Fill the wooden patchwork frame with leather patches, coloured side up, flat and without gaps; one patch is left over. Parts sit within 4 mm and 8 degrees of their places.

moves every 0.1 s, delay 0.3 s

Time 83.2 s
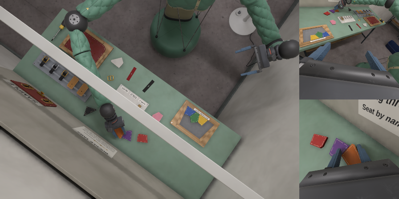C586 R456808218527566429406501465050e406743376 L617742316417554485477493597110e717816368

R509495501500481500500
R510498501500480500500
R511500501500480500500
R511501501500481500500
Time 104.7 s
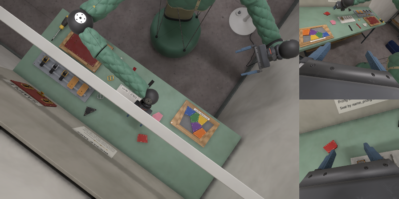C586 R476791243456567440419500559087e420721365 L617742316417554484477493597110e717816368

R448498515500493500500e472507535
R448499514500493500500e474508535
R449499513500493500500e477507534
R448499514500493500500e479510533
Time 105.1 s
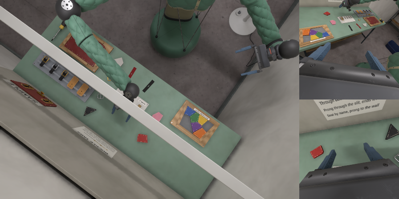C586 R454791249463567435413500550087e404723382 L617742316417554484477493597110e717816368

R450498514500493500500e481509533
R448501515500493500500e482508534
R452508514500494500500
R455517512500495500500
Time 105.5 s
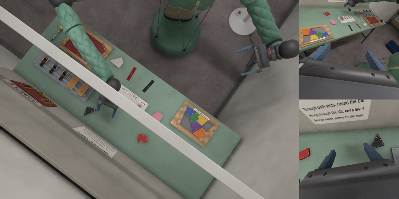C586 R432791254470567432409500540087e393725399 L617742316417554484477493597110e717816368

R465526509501496500500
R477530507e498510502
R488526504500499500500
R494519503
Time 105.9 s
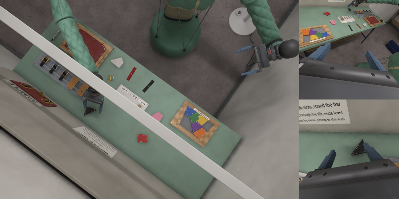C586 R412797260476567430405500533087e385730414 L617742317417554484477493597110e717816368

R499509502
R500501502
hold
hold
